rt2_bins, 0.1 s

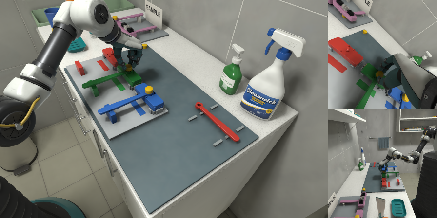R 565 -306 87, -1 1 -100, 90 -43 -1, 16, tips 15 31 124, 24 62 125, 6 62 125, -10 42 56, -22 41 51. Base. Camera 43 -618 485, 66 22 -71, 35 -93 4

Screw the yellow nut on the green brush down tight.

0 128 128 128 127 127 91 252 128 128 128 128 128 128 128 128 128 128 128 128 128 128 128 128 128 128
